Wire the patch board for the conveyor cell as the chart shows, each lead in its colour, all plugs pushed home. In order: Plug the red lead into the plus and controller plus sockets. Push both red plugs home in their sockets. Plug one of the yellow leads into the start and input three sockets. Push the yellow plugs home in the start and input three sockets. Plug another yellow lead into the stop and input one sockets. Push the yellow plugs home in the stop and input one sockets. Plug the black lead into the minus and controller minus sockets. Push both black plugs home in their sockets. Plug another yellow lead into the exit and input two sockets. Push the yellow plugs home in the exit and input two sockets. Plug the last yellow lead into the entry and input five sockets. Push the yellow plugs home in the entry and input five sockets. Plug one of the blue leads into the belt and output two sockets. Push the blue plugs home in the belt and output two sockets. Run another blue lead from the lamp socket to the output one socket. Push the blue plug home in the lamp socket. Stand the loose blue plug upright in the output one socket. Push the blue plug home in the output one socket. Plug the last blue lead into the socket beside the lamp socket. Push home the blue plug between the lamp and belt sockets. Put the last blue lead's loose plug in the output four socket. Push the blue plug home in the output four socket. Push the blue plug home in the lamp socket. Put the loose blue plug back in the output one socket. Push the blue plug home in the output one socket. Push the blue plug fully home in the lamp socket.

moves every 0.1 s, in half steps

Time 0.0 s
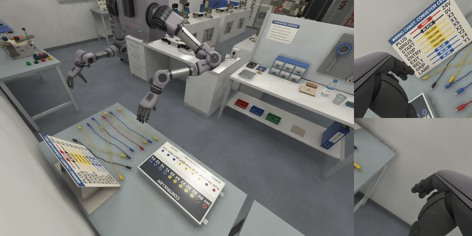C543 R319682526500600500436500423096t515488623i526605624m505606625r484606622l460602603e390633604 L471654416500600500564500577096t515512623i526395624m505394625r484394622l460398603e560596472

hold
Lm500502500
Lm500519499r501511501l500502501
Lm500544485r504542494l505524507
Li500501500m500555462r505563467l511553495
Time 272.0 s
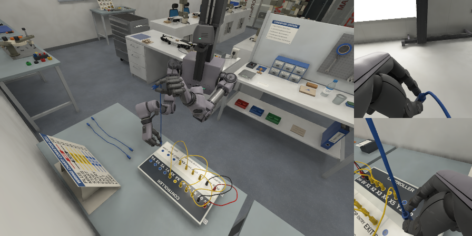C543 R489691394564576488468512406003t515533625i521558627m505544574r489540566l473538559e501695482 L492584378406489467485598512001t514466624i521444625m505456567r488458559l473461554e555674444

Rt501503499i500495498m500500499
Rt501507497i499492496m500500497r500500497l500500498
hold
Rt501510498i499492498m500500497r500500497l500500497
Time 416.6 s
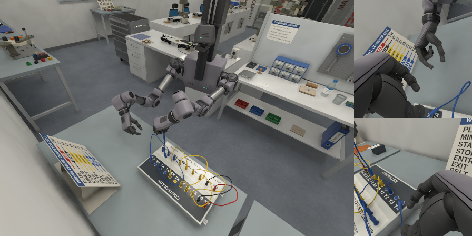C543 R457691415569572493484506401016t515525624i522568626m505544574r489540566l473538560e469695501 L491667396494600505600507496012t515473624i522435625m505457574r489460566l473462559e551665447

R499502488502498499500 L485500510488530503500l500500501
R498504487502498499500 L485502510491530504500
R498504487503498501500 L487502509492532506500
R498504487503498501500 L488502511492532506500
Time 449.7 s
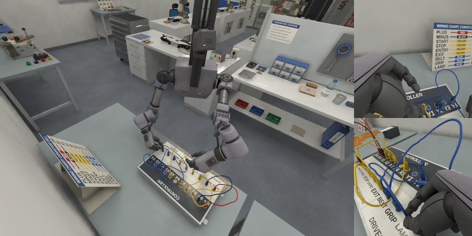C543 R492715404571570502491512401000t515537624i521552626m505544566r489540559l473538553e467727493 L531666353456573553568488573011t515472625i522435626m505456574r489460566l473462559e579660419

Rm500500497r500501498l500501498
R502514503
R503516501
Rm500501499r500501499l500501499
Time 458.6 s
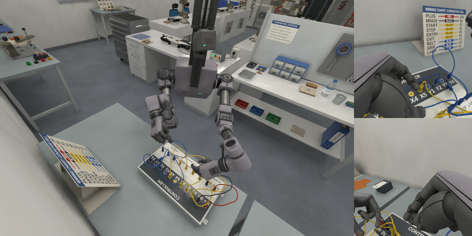C543 R505659373566567465466485407000t510546623i520544623m505544572r489540564l473538557e506700448 L540682356466572561580488559016t515475625i522433626m505456574r489460566l473462559e584662418

Rl500499502
Rt502496501m500500502r500500502
hold
Rt501496501
Rt501497501
Rt501497500
Rt501498500i500506502m500500499r500500499
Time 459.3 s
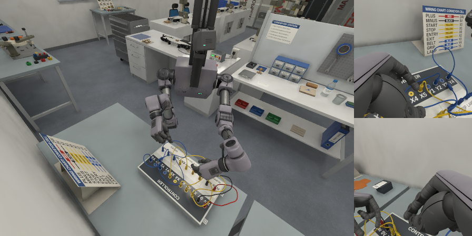C543 R505659373566567465466485407000t509544622i520547625m505543574r489540566l473537559e505700448 L540682356466572561580488559016t515475625i522433626m505456574r489460566l473462559e584662419

Rt501501499i500501500l500500499 Lt500497500i500502500
Rt501499500i500501500 L504496499496504501500t500495499i499504499
Rt501491501i501509502 L512490499488508501500t500498500i500501500
Rt500484501i502516502m500500501r500500501l500500501 L522482497479514502500t500499500i500501500
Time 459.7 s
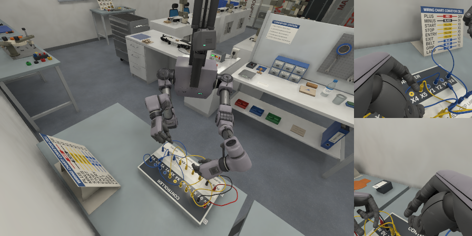C543 R505659373566567465466485407000t510541622i521552626m505543573r489540565l473537558e505700448 L541681356467574559581490557011t515472624i522435625m505456574r489460566l473462559e585662418

Rt501485501i501515501 L530480494472520502500
Rt502491501 L532476493468522502500
Ri500503499 L532476493468522502500
Rt502499500 L532478493469522504500
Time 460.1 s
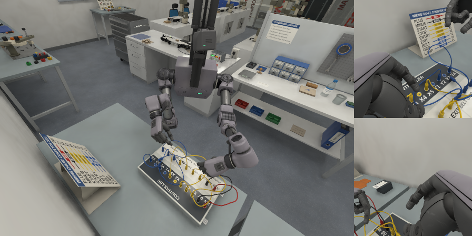C543 R505659373566567465466485407013t512527624i522566627m505543574r489540566l473537559e505700448 L548677354474585546589503546011t515472625i522435626m505456574r489460566l473462559e587661418

Rt502500500 L533478492468524502500
L532484491468524502500
Rt501501501i500499500 L529494490468524502500
L527500489468522502500
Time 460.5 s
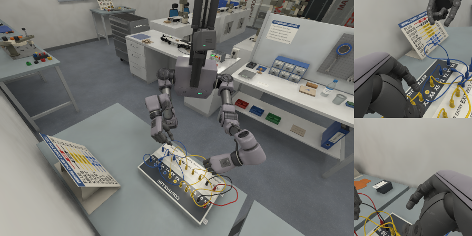C543 R505659373566567465466485407013t514527624i522566626m505543574r489540566l473537559e505700448 L554674352478592531594512531011t515472625i522435626m505456574r489460566l473462559e590660417

L527500489469522504500
Rt501501500 L528498488469522504500
Rt501500500 L530500487468522502500
L527500487468522502500
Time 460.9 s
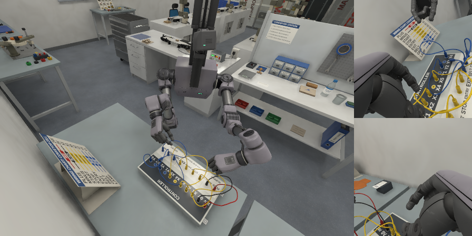C543 R505659373566567465466485407011t515528624i522565626m505543574r489540566l473537559e505700448 L560674348479597510598520509011t515472625i522435626m505456574r489460566l473462559e593661417

L525500488468524502500
L524500486468524502500
L524500486468522502500
L524500486468522502500
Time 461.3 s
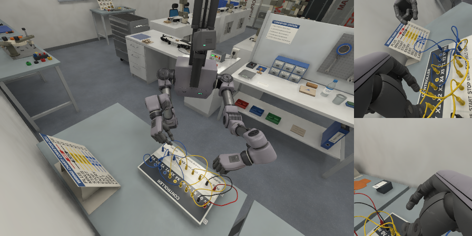C543 R505659373566567465466485407011t515528624i522565626m505543574r489540566l473537559e505700448 L565675345478597494597521490011t515472625i522435626m505456574r489460566l473462559e596661417

L524502486468522502500
L523500487468522502500
L523500487469522504500
L519502489472520502500
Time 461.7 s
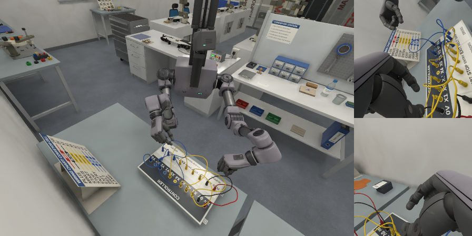C543 R505659373566567465466485407011t515528624i522565626m505543574r489540566l473537559e505700448 L570674341473592473593518468011t515472625i522435626m505456574r489460566l473462559e600662417

L515504490479516502500
L508502494487510502500
hold
hold
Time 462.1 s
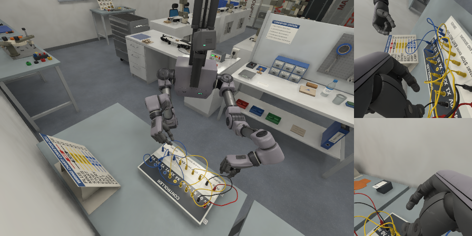C543 R505659373566567465466485407011t515528624i522565626m505543574r489540566l473537559e505700448 L572675340469589466590515459011t515472625i522435626m505456574r489460566l473462559e601663417

hold
B499500498
B496502489
B490504475
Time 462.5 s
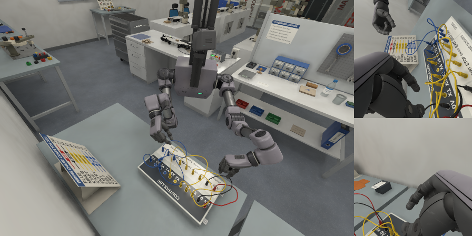C543 R503659374565567464464485408011t515528624i522565626m505543574r489540566l473537559e505700449 L569674340469589466589515457011t515472625i522435626m505456574r489460566l473462559e601663417

B484507459
B479509444
B476511433
B474512428
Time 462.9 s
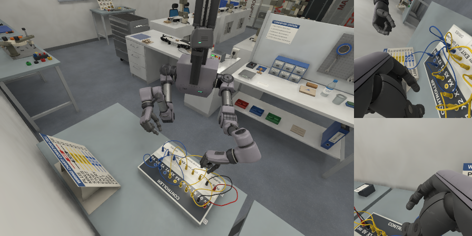C543 R485659392558567454450485415011t515528624i522565626m505543574r489540566l473537559e500701463 L545675347464589472581515443011t515472625i522435626m505456574r489460566l473462559e590662417

B473513426
B473512428
B475511433
B478510442
